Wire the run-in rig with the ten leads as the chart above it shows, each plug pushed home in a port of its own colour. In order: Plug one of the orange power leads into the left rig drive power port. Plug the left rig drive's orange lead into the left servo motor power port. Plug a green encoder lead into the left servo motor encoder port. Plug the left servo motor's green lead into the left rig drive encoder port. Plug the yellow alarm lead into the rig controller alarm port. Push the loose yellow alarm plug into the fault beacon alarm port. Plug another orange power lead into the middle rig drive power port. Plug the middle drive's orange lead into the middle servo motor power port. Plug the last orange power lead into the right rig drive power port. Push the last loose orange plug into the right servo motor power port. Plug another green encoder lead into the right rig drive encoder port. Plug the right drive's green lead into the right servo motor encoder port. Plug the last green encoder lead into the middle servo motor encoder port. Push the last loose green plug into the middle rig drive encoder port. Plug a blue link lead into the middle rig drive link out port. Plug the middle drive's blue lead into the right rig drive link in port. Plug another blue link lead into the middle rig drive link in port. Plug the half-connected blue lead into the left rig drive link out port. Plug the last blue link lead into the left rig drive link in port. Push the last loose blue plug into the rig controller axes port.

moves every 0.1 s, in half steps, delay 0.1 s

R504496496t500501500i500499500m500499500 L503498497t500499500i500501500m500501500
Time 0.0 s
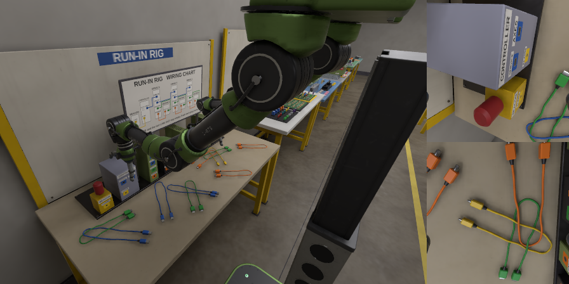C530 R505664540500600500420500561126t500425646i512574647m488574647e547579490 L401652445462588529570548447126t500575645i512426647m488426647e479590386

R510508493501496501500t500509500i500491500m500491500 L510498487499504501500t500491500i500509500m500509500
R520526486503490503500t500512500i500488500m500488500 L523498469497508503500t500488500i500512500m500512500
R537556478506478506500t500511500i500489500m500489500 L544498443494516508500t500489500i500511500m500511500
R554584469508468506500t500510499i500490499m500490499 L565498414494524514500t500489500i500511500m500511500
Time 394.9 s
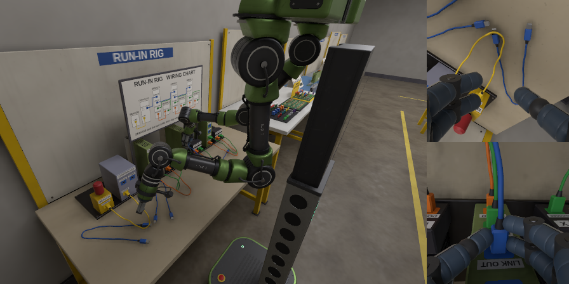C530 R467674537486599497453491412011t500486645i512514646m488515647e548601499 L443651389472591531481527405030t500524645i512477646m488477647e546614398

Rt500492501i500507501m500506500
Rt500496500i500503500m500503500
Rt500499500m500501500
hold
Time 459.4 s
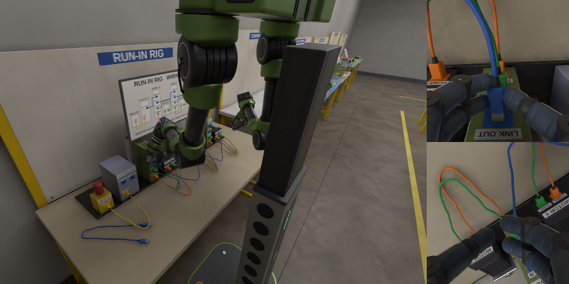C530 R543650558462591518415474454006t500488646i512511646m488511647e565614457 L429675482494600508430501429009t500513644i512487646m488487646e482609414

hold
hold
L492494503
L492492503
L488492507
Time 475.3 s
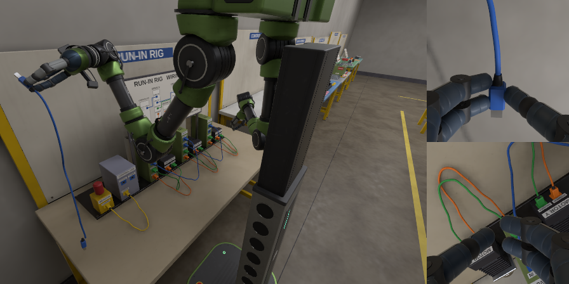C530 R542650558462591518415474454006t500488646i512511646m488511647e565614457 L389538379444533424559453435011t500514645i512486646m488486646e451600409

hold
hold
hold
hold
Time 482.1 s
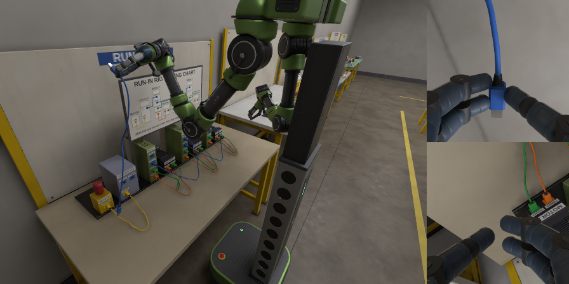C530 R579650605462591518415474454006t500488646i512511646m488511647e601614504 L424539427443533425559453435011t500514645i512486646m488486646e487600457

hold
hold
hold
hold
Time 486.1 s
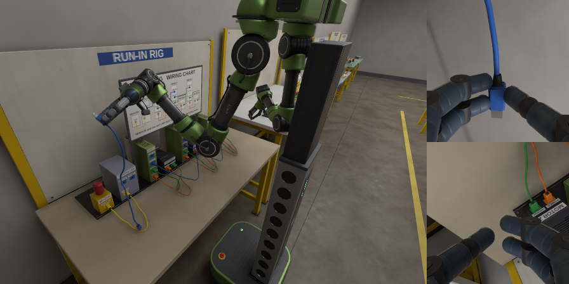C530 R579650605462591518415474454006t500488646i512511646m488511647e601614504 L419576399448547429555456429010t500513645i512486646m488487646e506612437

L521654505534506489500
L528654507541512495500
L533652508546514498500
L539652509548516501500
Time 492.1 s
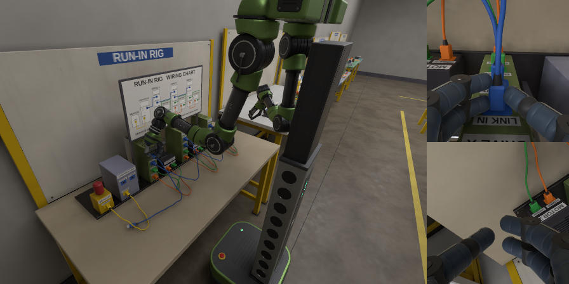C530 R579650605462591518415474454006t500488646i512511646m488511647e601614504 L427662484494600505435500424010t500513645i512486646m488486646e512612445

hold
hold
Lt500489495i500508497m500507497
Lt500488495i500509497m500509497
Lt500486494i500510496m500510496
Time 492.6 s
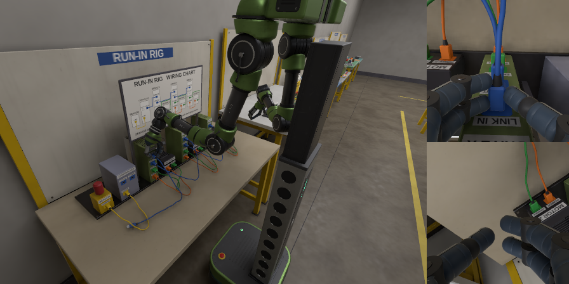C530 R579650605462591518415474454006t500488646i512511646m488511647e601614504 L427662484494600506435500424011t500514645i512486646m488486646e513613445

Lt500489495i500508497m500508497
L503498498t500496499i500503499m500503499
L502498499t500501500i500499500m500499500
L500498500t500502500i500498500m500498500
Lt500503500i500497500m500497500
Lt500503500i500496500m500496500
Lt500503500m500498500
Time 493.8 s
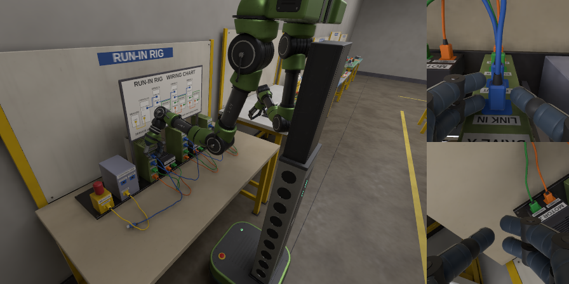C530 R579650605462591518415474454006t500488646i512511646m488511647e601614504 L427661484494600505435500424023t500521645i512480646m488481646e513612445

L535464469
L551466452500498500500
L571482425500484500500
L585502400500468500500
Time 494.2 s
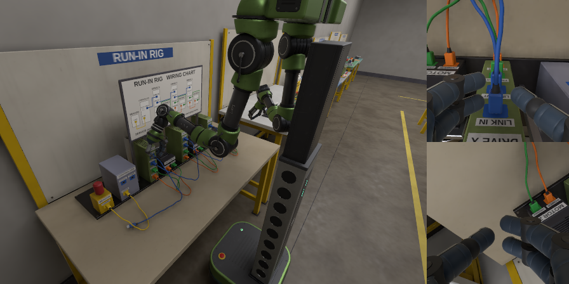C530 R579650605462591518415474454006t500488646i512511646m488511647e601614504 L434656478494600505436500423023t500521645i512480646m488480646e519614440

L595520382500452500500
L595532372500442500500t500501500m500499500
L585544370498436501500
L567554368498434501500
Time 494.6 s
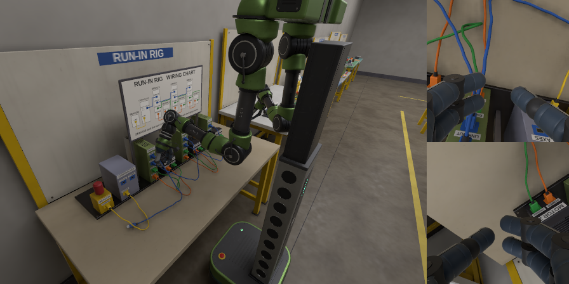C530 R579650605462591518415474454006t500488646i512511646m488511647e601614504 L448661459492600504460501408024t500522645i512480646m488480646e534615431

L529572371498432501500
L492586379498434501500
L458596387498434501500
L435600396498434504500
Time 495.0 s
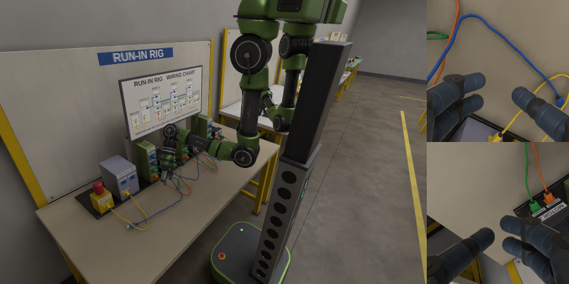C530 R579650605462591518415474454006t500488646i512511646m488511647e601614504 L450673440491600501495500400025t500522645i512480646m488480646e537615430

L424598407498436504500
L422590418499442506500
L434574437499452506500
L447554455501464504500
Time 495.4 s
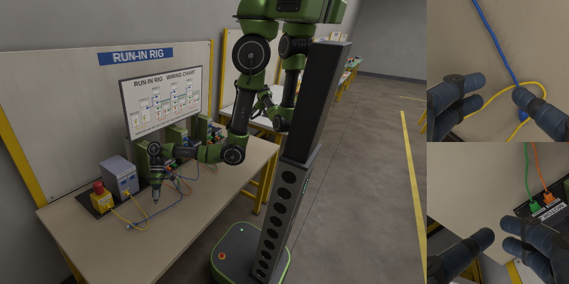C530 R579650605462591518415474454006t500488646i512511646m488511647e601614504 L438688427489599497527500404025t500522645i512480646m488480646e523615433

L467532472500478503500
hold
hold
hold
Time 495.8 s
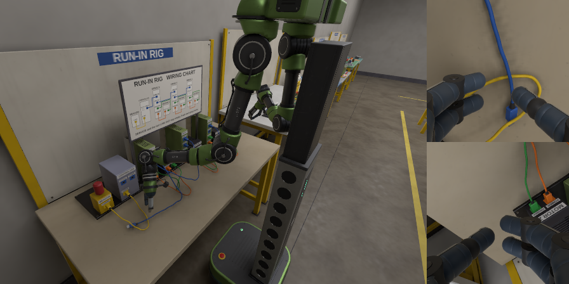C530 R579650605462591518415474454006t500488646i512511646m488511647e601614504 L433692423488599496536501407025t500522645i512480646m488480646e517614433

hold
L490504487508498504500
L479510471519496508500
L464520452534492515500
L456524438541490519500
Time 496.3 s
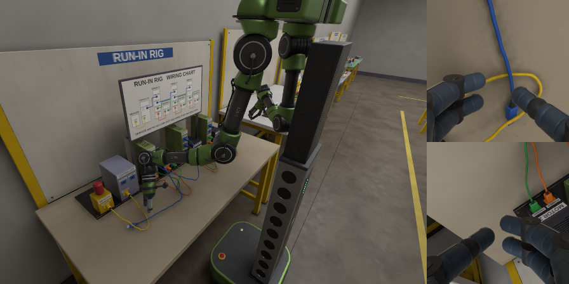C530 R579650605462591518415474454006t500488646i512511646m488511647e601614504 L431693421486599501537506407025t500522645i512480646m488480646e516614432

L456522438541490519500
L462518446535492517500
L475510463523496511500
L488504481512498506500
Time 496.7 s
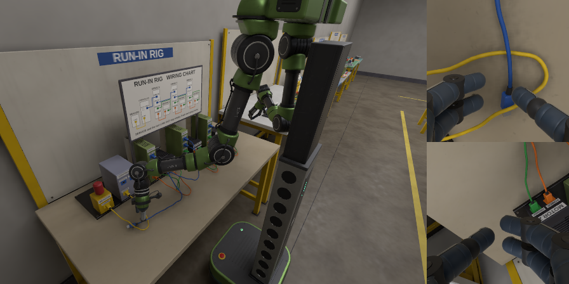C530 R579650605462591518415474454006t500488646i512511646m488511647e601614504 L425696413477595521540529413025t500522645i512480646m488480646e512613428

hold
hold
hold
hold
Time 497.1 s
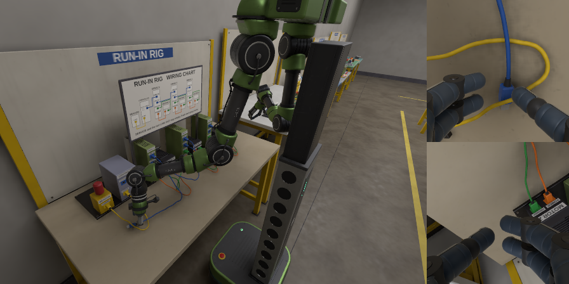C530 R579650605462591518415474454006t500488646i512511646m488511647e601614504 L423697411475594524540533414025t500522645i512480646m488480646e511613428

L511514504
L518530507
L519544508
L511546504
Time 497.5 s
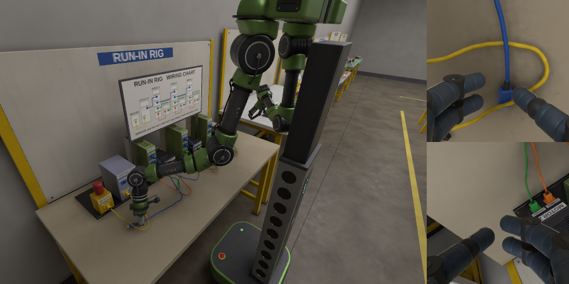C530 R579650605462591518415474454006t500488646i512511646m488511647e601614504 L425699412475594524540533414025t500522645i512480646m488480646e512613428

L495536496
L483522490
L474510485
L470504483
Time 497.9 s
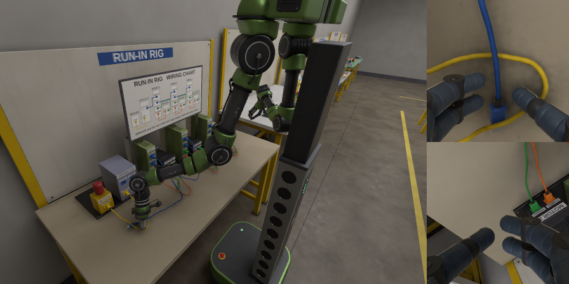C530 R579650605462591518415474454006t500488646i512511646m488511647e601614504 L424705412475594524540533414025t500522645i512480646m488480646e508612427

L468500484
L471500484t500497500i500504500m500503500
L479502488t500496500i500505500m500504500
hold
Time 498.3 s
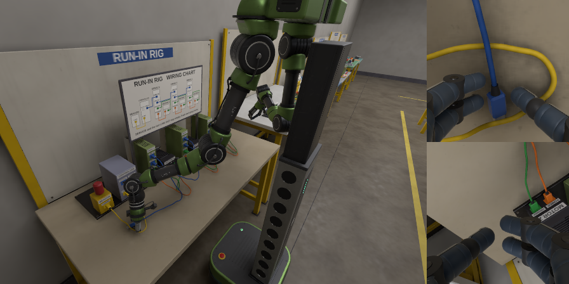C530 R579650605462591518415474454006t500488646i512511646m488511647e601614504 L419706409475594524540533414021t500520645i512482646m488481646e502610426

Lt500496500i500505500m500504500
L500500500i500505500m500504500
Lt500501501i500501500m500504501
Lm500504501
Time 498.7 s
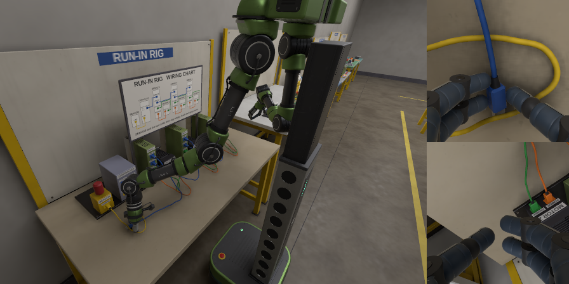C530 R579650605462591518415474454006t500488646i512511646m488511647e601614504 L418706409475594524540533414013t500516645i512486647m488485646e501610425

Lt500499500i500502499m500501500
Lt500496498i500505498m500503498
L503500500499500498500t500494498i500506498m500504498
L506502505489500496500
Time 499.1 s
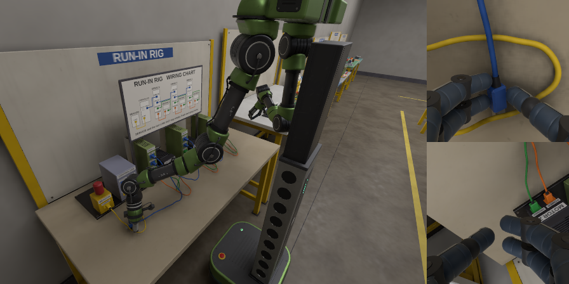C530 R579650605462591518415474454006t500488646i512511646m488511647e601614504 L418706409475594524540533414012t500516645i512487646m488486647e501610425

L510500510478500491500
L514502515469500485500
L516506518465500483500
L517508520464500482500
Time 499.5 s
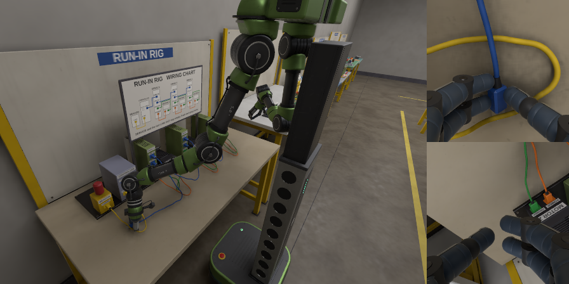C530 R579650605462591518415474454006t500488646i512511646m488511647e601614504 L419706410480597514541521411009t500514644i512488646m488487646e499609428

L519510518464500482500
L516510515473500487500
L513510508484500492500
hold
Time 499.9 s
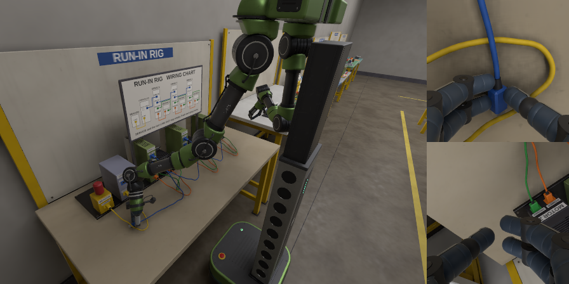C530 R579651605462591518415474454006t500488646i512511646m488511647e601614504 L420706412487599497542502409009t500514644i512489646m488487646e495608431

hold
hold
L510508500
L508506501
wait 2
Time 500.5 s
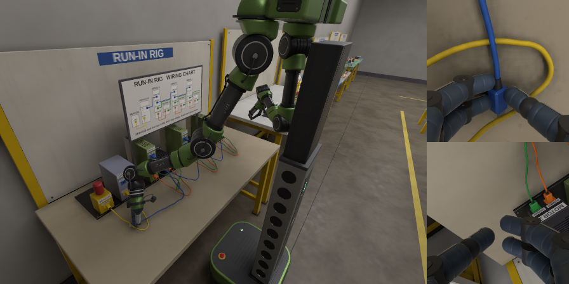C530 R579650605462591518415474454006t500488646i512511646m488511647e601614504 L420706412488599495542501409009t500514644i512489646m488488646e495608431

hold
L506502501t500498500i500502500m500501500
L502498499t500503500i500497500m500496500
L502496499t500508501i500491501m500491501
Lt500509501i500489501m500490501
Lt500508501
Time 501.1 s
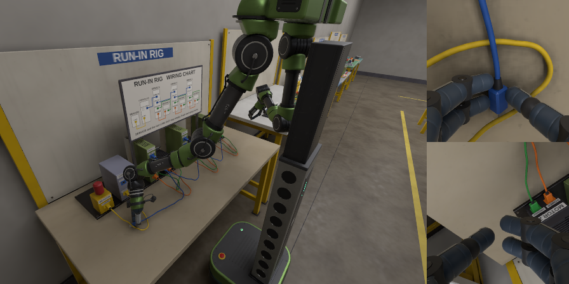C530 R579650605462591518415474454006t500488646i512511646m488511647e601614504 L421706412488599495542500409018t500519645i512484646m488482646e495608431

Lt500504500
L502500499506500501500
L500500497511500504500
L501500494515500506500
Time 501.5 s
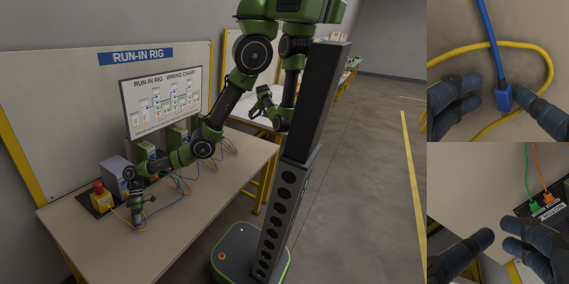C530 R579650605462591518415474454006t500488646i512511646m488511647e601614504 L420706412488599496542501409029t500524645i512477647m488477647e495608431

L501500494516500508500
L501498494516500508500
L502498496518498507500
L502498496518498507500
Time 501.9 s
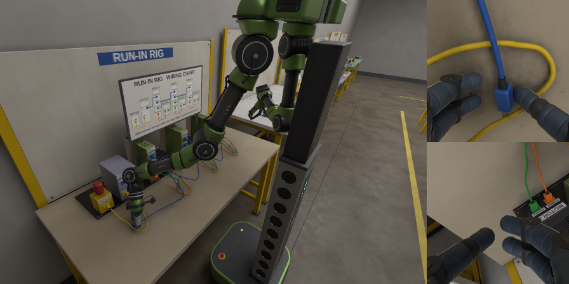C530 R579650605462591518415474454006t500488646i512511646m488511647e601614504 L420706412485599504542511410030t500524645i512477647m488477647e498609429

L500498497519498508500
L499498496517500510500
L501498494517500510500
L501498494516500508500
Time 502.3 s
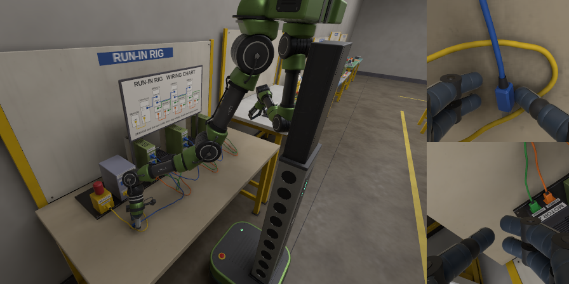C530 R579650605462591518415474454006t500488646i512511646m488511647e601614504 L420706411480597514542521412030t500524645i512477647m488477647e501610428

L502498496518500507500t500500501
L500498497518500507500
L499500496518500507500
L499500496518498507500
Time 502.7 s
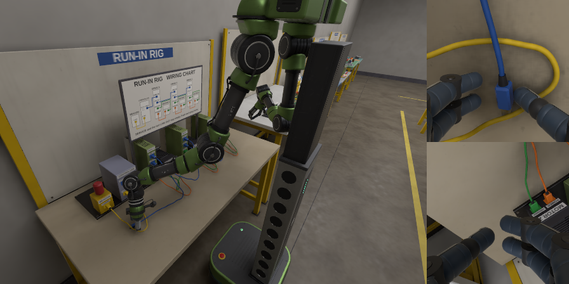C530 R579650605462591518415474454006t500488646i512511646m488511647e601614504 L420705411477595523541531414029t500524646i512477647m488477647e503611426

L501502494518498507500
L502502496518498507500
L502502496518500507500t500502500
L500502497518500507500
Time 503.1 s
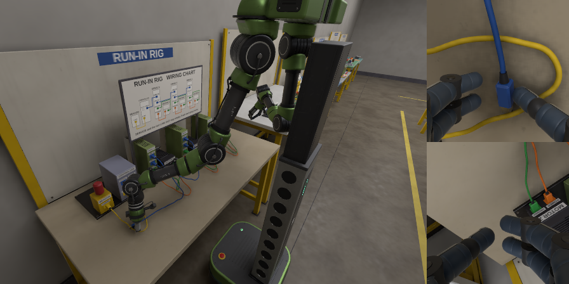C530 R579650605462591518415474454006t500488646i512511646m488511647e601614504 L419705410473591531541540418028t500523646i512477647m488477647e503611425

L500502497516500508500
Lt500503501
hold
L500502500504500502500t500504501
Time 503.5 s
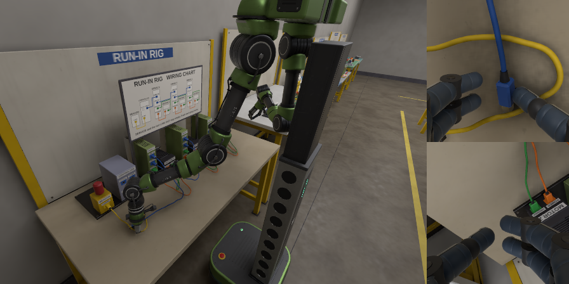C530 R579650605462591518415474454006t500488646i512511646m488511647e601614504 L419705410470588538540547421028t500523645i512477647m488477647e504611424

hold
Lt500504501
hold
L503504500500500500500
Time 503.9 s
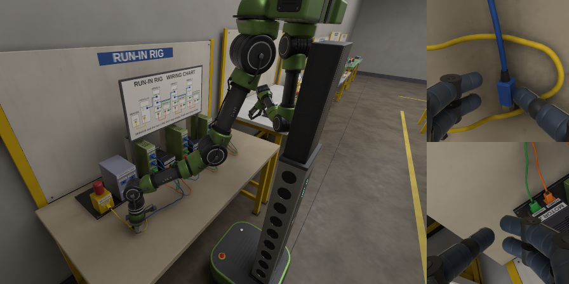C530 R579650605462591518415474454006t500488646i512511646m488511647e601614504 L419705410470587539539548422029t500523645i512477647m488477647e504611424

L501504502496498498500t500505502
L501504502491496494500
L502504503487496492500
L502506503484494492500
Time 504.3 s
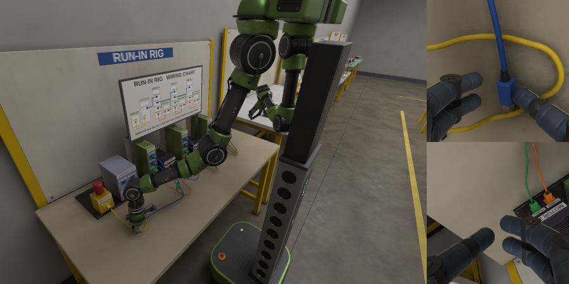C530 R579650605462591518415474454006t500488646i512511646m488511647e601614504 L419705410471589536541546421028t500523645i512477647m488477647e503611424

L504506502484494492500t500506501
L504506502484494492500
L506506501486494491500
L506504501484494492500t500507501
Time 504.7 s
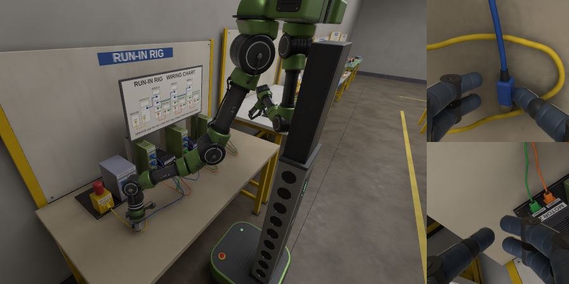C530 R579650605462591518415474454006t500488646i512511646m488511647e601614504 L419705410473592527545537419028t500523645i512477647m488477647e502610425

L506504501484492492500
L503504500484492492500
L503504500484494492500
L503504500484494492500
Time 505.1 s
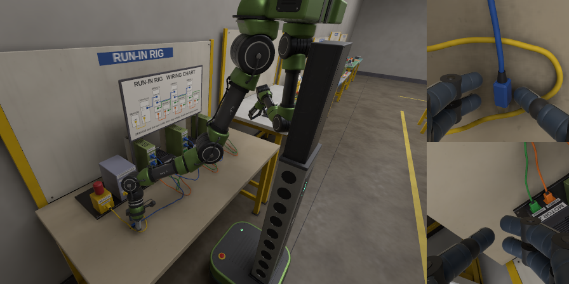C530 R579650605462591518415474454006t500488646i512511646m488511647e601614504 L419705410476595519550528418030t500524645i512477647m488477647e500610427

L504504502484494492500
L506504501484492492500
L506504501484492492500
L503504500484494492500
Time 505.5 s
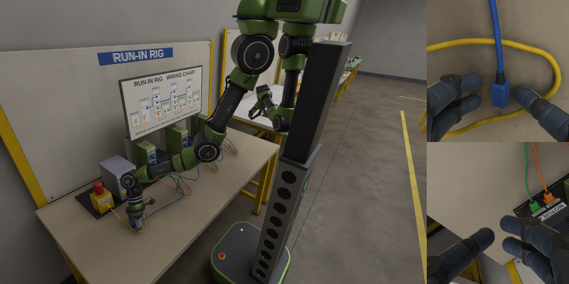C530 R579650605462591518415474454006t500488646i512511646m488511647e601614504 L419706410480597510553519418031t500526645i512477647m488477647e497609428

L503504500484494492500
L503504500482494493500
L504504502482492493500t500503502
L504504502484492495500t500502501
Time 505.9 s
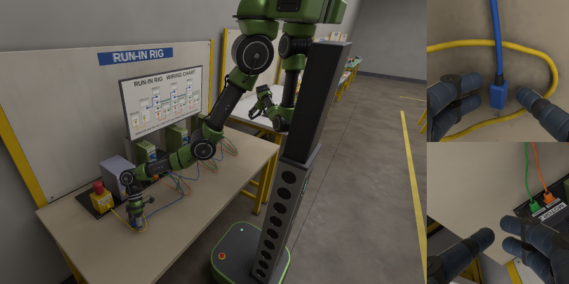C530 R579650605462591518415474454006t500488646i512511646m488511647e601614504 L419706410484599501557510418032t500527646i512477647m488477647e493607429

L504504502485494494500t500501501
L506506501488494494500t500496500i500505500m500505500
Lt500493500i500506500m500506500
L504506499t500493500i500506500m500506500
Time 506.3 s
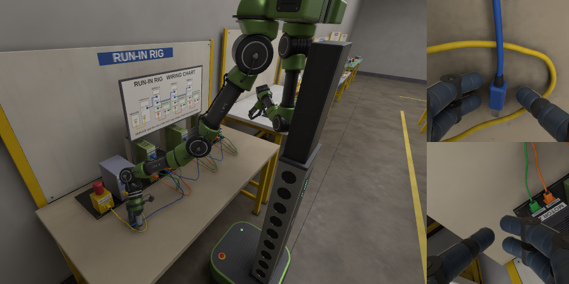C530 R579650605462591518415474454006t500488646i512511646m488511647e601614504 L419707410487599492560502420028t500525646i512479647m488479647e489605431

L504506499t500493499i500506500m500506500
Lt500493499i500506500m500506500
L506506498497500500500t500493500m500506500
Lt500494500i500505500m500506500
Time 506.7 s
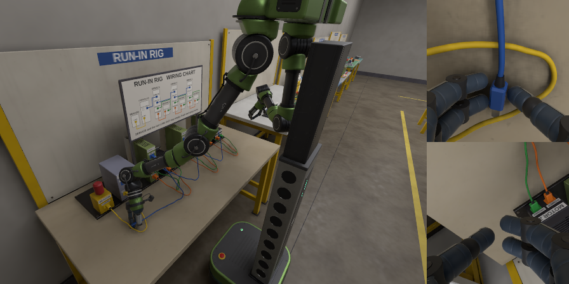C530 R579650605462591518415474454006t500488646i512511646m488511647e601614504 L419707411487599492560501420014t500516646i512483647m488486647e488605431

Lt500500499i500505500m500501499
Lt500498499i500501500m500503499
L507506500t500491496i500504498m500507497
L516500508t500484494i500509497m500512496
